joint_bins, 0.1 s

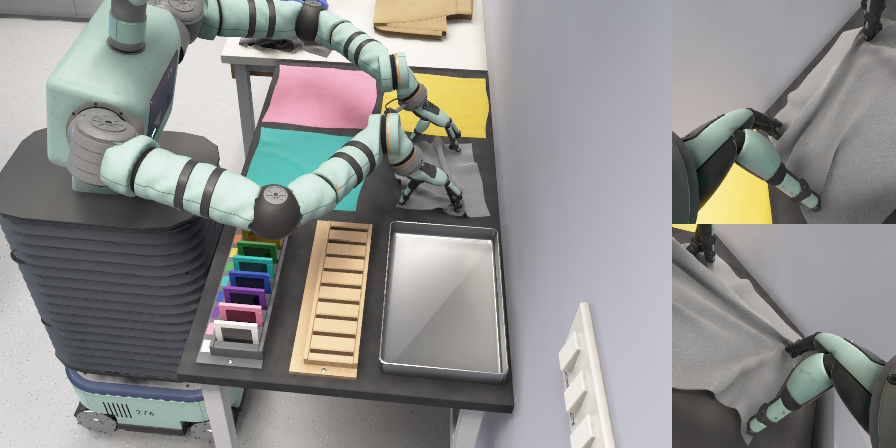R joints 89 34 -65 76 70 -86 89, 674 -46 11, 1 0 -100, 100 1 1, 81, tips 13 -16 101, 17 91 103, 4 93 104. L joints 81 46 -58 83 70 -83 81, 680 140 13, 1 0 -100, -100 0 -1, 81, tips 13 16 101, 17 -94 102, 4 -80 106. Torso joints 137. Base. Camera 597 -1111 973, -8 71 -70, 99 10 0

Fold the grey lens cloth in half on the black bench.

128 129 128 129 128 127 129 255 126 138 133 128 128 128 128 128 128 128 128 128 129 128 127 129 255 128 122 131 128 130 129 128 125 128 128 128 128 128
